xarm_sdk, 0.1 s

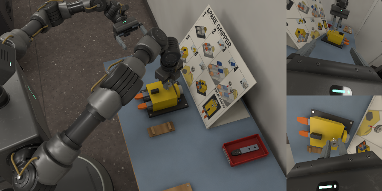R 636 -38 109, 0 0 -100, 95 31 0, 24. L 612 224 122, 10 -99 -12, -99 -10 5, 110. Base. Camera 263 -701 1190, 20 51 -84, 90 -43 -5
right.set_servo_cartesian([636.3, -37.7, 109.2, 179.8, -0.2, 108.2])
right.set_gripper_position(183)
left.set_servo_cartesian([612.3, 223.7, 121.6, 159.1, -82.5, -63.3])
left.set_gripper_position(850)
base.move(0.0, 0.0, 0.0)

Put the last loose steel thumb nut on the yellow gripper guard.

right.set_servo_cartesian([634.7, -36.1, 105.9, 179.9, -0.1, 108.2])
right.set_gripper_position(0)
left.set_servo_cartesian([612.4, 223.7, 121.5, 159.1, -82.5, -63.4])
base.move(-0.1, 0.0, 0.0)
